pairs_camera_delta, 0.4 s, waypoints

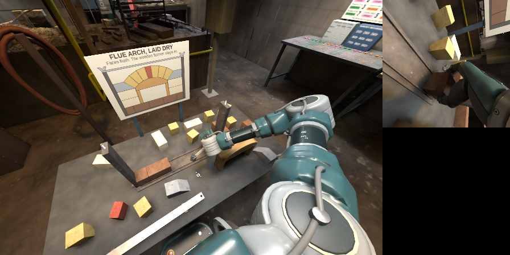R 110 92 744, 45 40 80, -47 -66 59, 51, tips 15 13 124, 24 79 125, 7 79 125, -10 42 56, -22 42 51. Base. Camera 684, 0 -66 -75

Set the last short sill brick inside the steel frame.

position x=+4 y=+6 z=+10 rotation rx=+0.3 ry=+0.2 rz=+0.3 grip=-14 thumb thumb_x=+3 thumb_y=+40 thumb_z=-12 index index_x=-2 index_y=-22 index_z=-5 middle middle_x=-1 middle_y=-22 middle_z=-7 ring ring_x=+0 ring_y=+0 ring_z=+0 little little_x=+1 little_y=-1 little_z=+1 | base forward=+0 left=+0 turn_left=+0.0
